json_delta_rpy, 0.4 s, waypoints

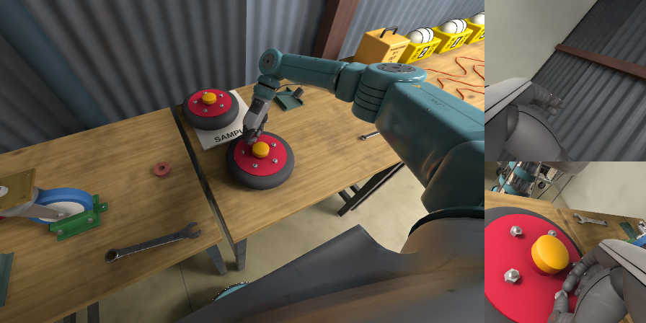R 512 -250 56, 0 0 -100, -47 88 0, 2, tips 18 34 106, 18 58 107, 7 43 73. L 434 439 631, 100 -9 2, -8 -96 -26, 96, tips 15 12 123, 21 -106 124, 4 -106 125. Base. Head -25 54. Camera 134 -31 535, 53 -25 -81, -42 -91 0

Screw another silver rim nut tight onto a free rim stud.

{"right": {"position": {"x": 0.8, "y": -3.2, "z": -0.2}, "rotation": {"roll": -0.7, "pitch": -0.1, "yaw": -47.9}, "grip": 0.00, "thumb": {"thumb_x": 2.9, "thumb_y": 20.3, "thumb_z": -13.3}, "index": {"index_x": 4.3, "index_y": -18.8, "index_z": -12.8}, "middle": {"middle_x": 0.0, "middle_y": 0.0, "middle_z": -3.0}}, "left": {"position": {"x": -0.5, "y": -0.4, "z": 0.2}}}
